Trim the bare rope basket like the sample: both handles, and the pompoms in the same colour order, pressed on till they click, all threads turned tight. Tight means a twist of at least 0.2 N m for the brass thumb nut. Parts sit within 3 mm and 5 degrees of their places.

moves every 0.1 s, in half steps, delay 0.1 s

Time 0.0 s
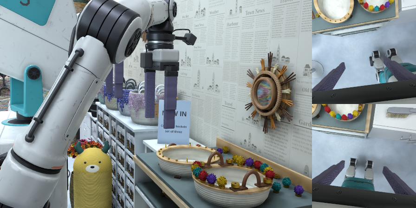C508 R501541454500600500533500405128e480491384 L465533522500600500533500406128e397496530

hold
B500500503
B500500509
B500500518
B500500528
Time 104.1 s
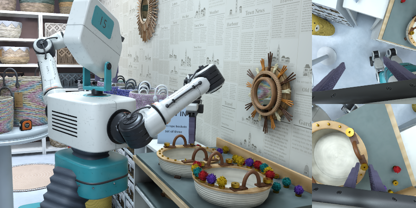C508 R541594614500600500501500600030e546521539 L440533655500600500570500429128e375496634

R499482502500386500500
R500484500500386500500
R502490501500386500500e506510501
R501496503500386500500
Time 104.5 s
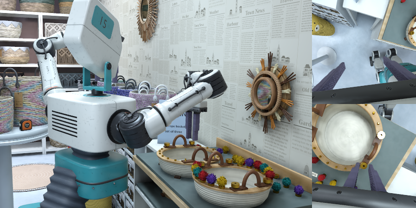C508 R541591614500600500424500565030e548525540 L440533655500600500570500429128e375496634

R499500502500388500500
R500502500500388500500
R498500499500386500500
R500500500500386500500
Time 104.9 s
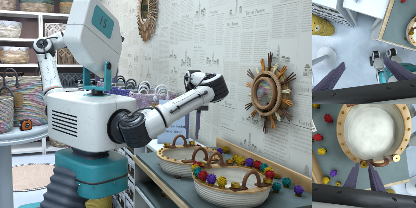C508 R541591614500600500401500484030e550529540 L440533655500600500570500429128e375496634

R500500500500386500500e504512500
R500502500500386500500
R500516500500386500500
R500530500500396500500
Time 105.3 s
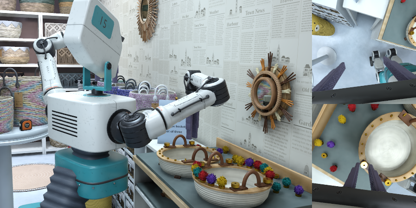C508 R541591615500600500449500414030e551533540 L440533655500600500570500429128e375496634

R500522500500436500500
R500508500500478500500
R500500500
hold
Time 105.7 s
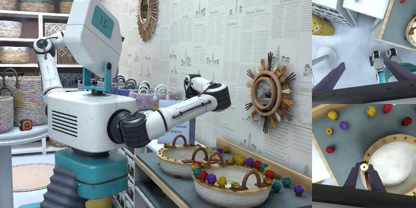C508 R541595614500600500487500401030e552536540 L440533655500600500570500429128e375496634

R500500500500500500470
hold
hold
hold
R500498500500508500500
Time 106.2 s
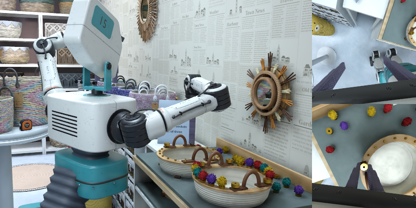C508 R541595614500600500487500401023e552536540 L440533655500600500570500429128e375496634

R500500500500548500500
R500500500500592500500e494482499
R500500500500610500500
R500500500500614500500
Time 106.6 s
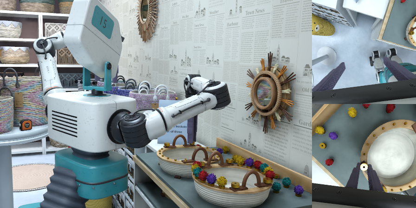C508 R541595614500600500435500424023e551533540 L440533655500600500570500429128e375496634

R500500500499614502500
R500500500500614500500
R500500500500614500500e492478498
R500500500500614500500
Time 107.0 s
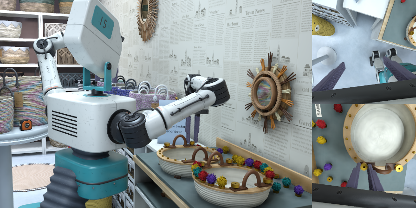C508 R541595614500600500400500502023e550530540 L440533655500600500570500429128e375496634

R500500500500614500500
R500498500500614500500
R498500499500612500500
R498500499500614500500e487476500
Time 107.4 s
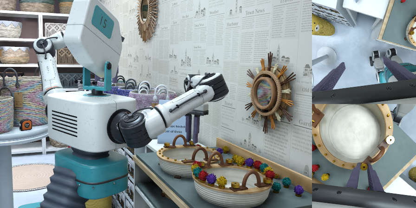C508 R541595614500600500437500578023e549526540 L440533655500600500570500429128e375496634

R498500499500614500500
R499500502500614500500
R500500500500614500500
R500500500500606500500
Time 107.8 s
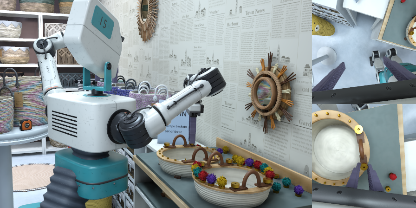C508 R541595614500600500519500598023e546521540 L440533655500600500570500429128e375496634

R499500502500564500500
R499498502500522500500
hold
hold
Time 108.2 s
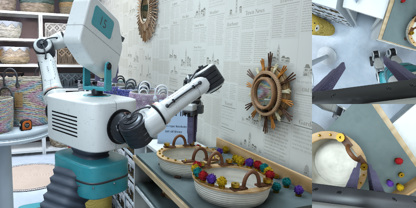C508 R541595614500600500547500588023e545520540 L440533655500600500570500429128e375496634

R500498500500498500510
R500498500500498500507
hold
hold
R501500498500492500500
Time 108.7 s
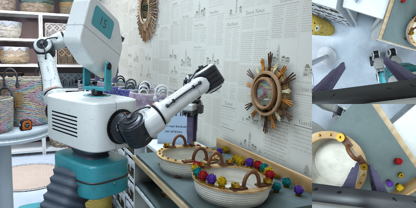C508 R541595615500600500546500589030e545520540 L440533655500600500570500429128e375496634

R501502498500452500500
R500500500500410500500e509514500
R499492502500390500500
R499484502500386500500
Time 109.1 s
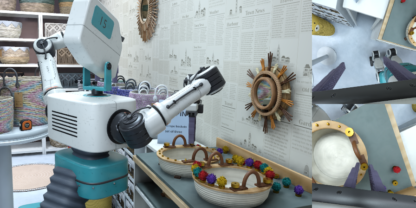C508 R541595614500600500501500600030e546522540 L440533655500600500570500429128e375496634

R500480500500386500500
R500482500500388500500
R499490502500388500500e505510503
R499498502500386500500
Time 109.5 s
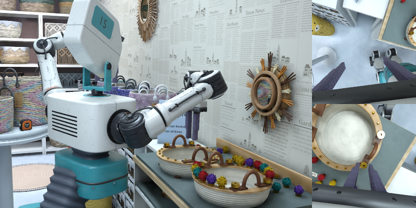C508 R540591615500600500424500565030e548525540 L440533655500600500570500429128e375496634

R500500500500386500500
R500500500500386500500
R500500500500386500500
R500500500500386500500
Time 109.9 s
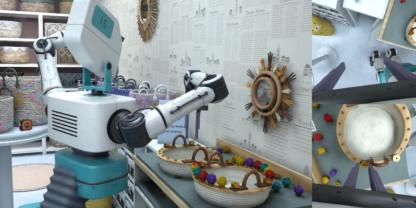C508 R540590615500600500401500484030e550530541 L440533655500600500570500429128e375496634

R500500500500388500500e504510502
R500502500500396500500
R500510500500434500500
R500520500
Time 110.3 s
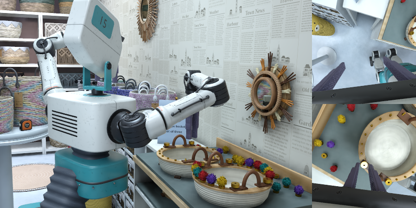C508 R540591615500600500442500418030e551533541 L440533655500600500570500429128e375496634

R500520500
R500516500500500500500
hold
hold
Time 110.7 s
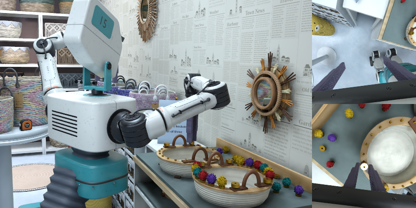C508 R540595615500600500446500416030e552534541 L440533655500600500570500429128e375496634

hold
R500500500500500500470
hold
hold
hold
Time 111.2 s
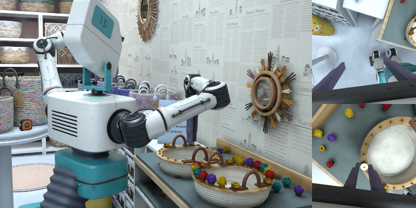C508 R540595615500600500446500416024e552534541 L440533655500600500570500429128e375496634

R500500500
hold
R500500500500520500500
R500500500500556500500
R500500500500580500500
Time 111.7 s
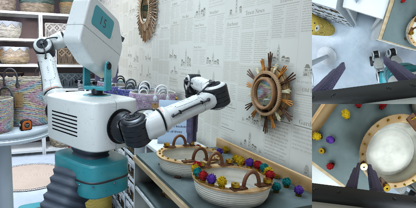C508 R540595615500600500431500428024e552534541 L440533655500600500570500429128e375496634

R500500500500586500500
R500500500500586500500e493480496
R500500500500586500500
R500500500500586500500
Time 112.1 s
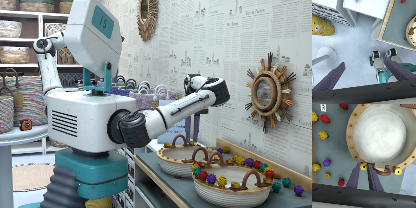C508 R540595615500600500401500486024e550530540 L440533655500600500570500429128e375496634

R498500499500586500500
R498500499500578500500
R498500499500562500500
R500500500500550500500
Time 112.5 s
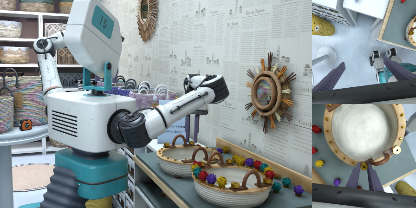C508 R540595615500600500409500542024e550528540 L440533656500600500570500429128e375496634

R500500500500548500500
R500500500500548500500
R500500500499548502500
R498500499499548502500
